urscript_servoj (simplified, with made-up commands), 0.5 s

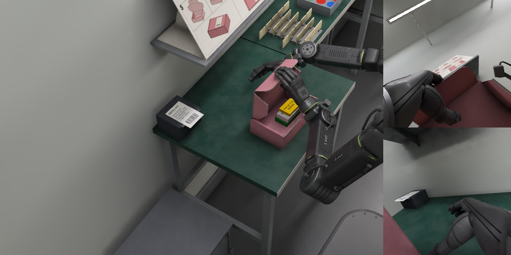R joints 28 15 -22 59 81 -38 -4, 618 -88 861, 3 82 -57, 100 -1 4, 81, tips 13 -11 103, 18 89 104, 3 90 105, -11 90 102, -23 87 86. L joints 24 18 -73 91 -95 -63 114, 511 -31 996, 96 -21 -20, -20 4 -98, 53, tips 13 -7 104, 18 -72 105, 3 -72 105, -10 -73 102, -22 -79 90. Torso joints 812. Base. Camera -74 1103 2234, 43 -49 -76, -80 -60 -8
right: servoj([0.4833, 0.2619, -0.3896, 1.0319, 1.4196, -0.6641, -0.0656])
right: rq_move(0)
right: set_thumb([0.013, -0.011, 0.103])
right: set_index([0.018, 0.089, 0.104])
right: set_middle([0.003, 0.090, 0.105])
right: set_ring([-0.011, 0.090, 0.102])
right: set_little([-0.023, 0.087, 0.086])
left: servoj([0.4268, 0.3219, -1.2756, 1.5958, -1.6580, -1.0967, 1.9932])
left: rq_move(88)
left: set_thumb([0.013, -0.007, 0.104])
left: set_index([0.018, -0.072, 0.105])
left: set_middle([0.003, -0.072, 0.105])
left: set_ring([-0.010, -0.073, 0.102])
left: set_little([-0.022, -0.079, 0.090])
set_torso([0.812])
set_base([0.000, 0.000, 0.0000])

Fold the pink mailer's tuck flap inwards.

right: servoj([0.4844, 0.2612, -0.3895, 1.0294, 1.4203, -0.6645, -0.0667])
right: set_index([0.018, 0.090, 0.104])
right: set_middle([0.004, 0.089, 0.105])
right: set_ring([-0.010, 0.090, 0.102])
right: set_little([-0.024, 0.088, 0.086])
left: servoj([0.3004, 0.3478, -1.2072, 1.9044, -1.3825, -1.0645, 1.5782])
left: set_middle([0.003, -0.073, 0.105])
left: set_little([-0.023, -0.075, 0.091])
